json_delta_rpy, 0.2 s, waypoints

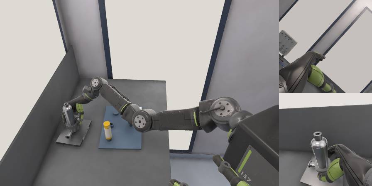R 517 -662 74, 40 48 -78, 78 -63 1, 54, tips 15 9 125, 23 80 125, 6 78 125, -10 40 66, -22 39 59. L 354 -23 503, 17 -98 -2, -96 -16 -23, 96, tips 15 12 123, 21 -106 124, 4 -106 125, -13 -107 122, -28 -104 102. Base. Camera 527 105 851, -33 -68 -65, -90 44 0

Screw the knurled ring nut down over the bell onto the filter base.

{"right": {"position": {"x": 0.2, "y": 3.5, "z": -0.5}, "rotation": {"roll": 0.0, "pitch": -0.1, "yaw": -29.4}, "grip": 0.39, "thumb": {"thumb_x": 1.7, "thumb_y": 20.1, "thumb_z": -2.2}, "index": {"index_x": -0.6, "index_y": -9.4, "index_z": -1.3}, "middle": {"middle_x": 0.0, "middle_y": -8.2, "middle_z": -2.3}, "ring": {"ring_x": 0.0, "ring_y": 0.3, "ring_z": -3.8}, "little": {"little_x": 1.0, "little_y": 1.0, "little_z": -3.0}}, "left": {"position": {"x": -0.4, "y": 0.3, "z": 0.1}, "rotation": {"roll": -0.1, "pitch": -0.1, "yaw": 0.0}}, "base": {"forward": -0.4, "left": 0.1, "turn_left": 0.0}}
